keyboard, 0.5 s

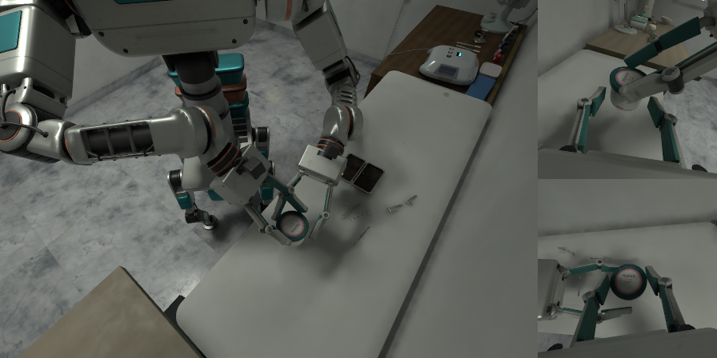R 31 481 220, 64 69 -33, -46 1 -89, 70. L 43 528 238, -45 41 -79, -87 1 50, 82. Camera 627, -3 82 57, 100 3 0

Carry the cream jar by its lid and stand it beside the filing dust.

R> a44 f15 s83 e5 x14 L> d36 r36 w64 z17
